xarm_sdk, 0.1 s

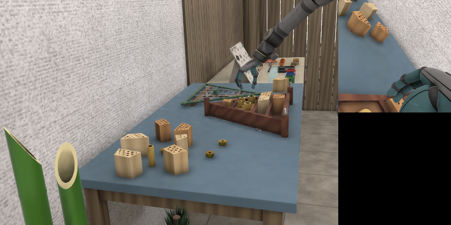R 513 -83 152, 1 1 -100, 96 27 1, 33, tips 13 16 105, 20 62 106, 5 62 105. Base. Camera 290 1366 491, 35 -89 -28, -93 -35 -8
arm.set_servo_cartesian([513.0, -83.4, 152.2, 179.5, -0.3, 105.5])
arm.set_gripper_position(348)
arm.move_thumb(12.5, 16.4, 104.7)
arm.move_index(20.2, 61.9, 105.7)
arm.move_middle(5.2, 62.1, 105.5)
base.move(0.0, 0.0, 0.0)

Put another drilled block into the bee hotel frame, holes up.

arm.set_servo_cartesian([511.7, -84.4, 152.6, 179.4, -0.3, 105.6])
arm.set_gripper_position(351)
arm.move_thumb(12.7, 15.8, 104.8)
arm.move_index(20.2, 62.0, 105.7)
arm.move_middle(5.2, 62.2, 105.4)
base.move(9.1, 14.1, 0.0)
